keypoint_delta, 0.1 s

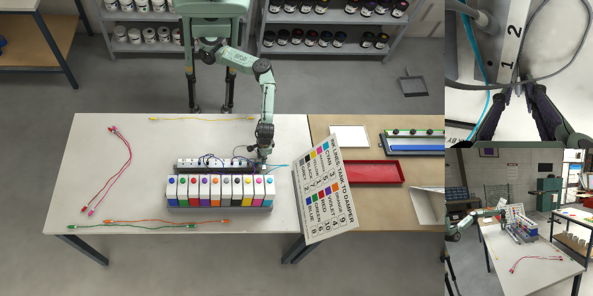R 245 1414 783, 8 100 2, -27 0 96, 24. Base. Camera 1434, 2 86 51, 100 -3 0

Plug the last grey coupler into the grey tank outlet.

R500501500496500514504500485 B500500500
